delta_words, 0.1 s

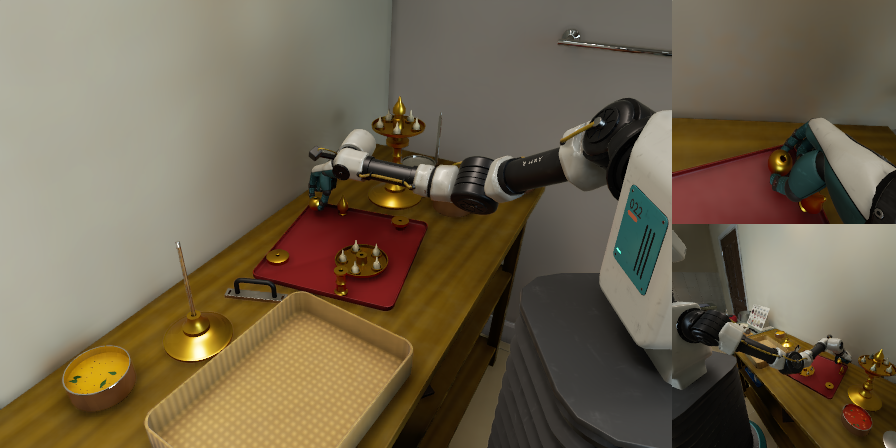R -63 681 1175, -24 96 -12, -46 0 89, 19, tips 15 23 124, 15 69 125, 7 45 62, -10 42 56, -22 42 51. Base. Camera 728, -1 54 84, 100 2 0

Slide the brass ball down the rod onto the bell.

R left 17 up 32 near 37 ccw 2 close 15t501516496i502484496m500499500r499501500l501499500 B500500500
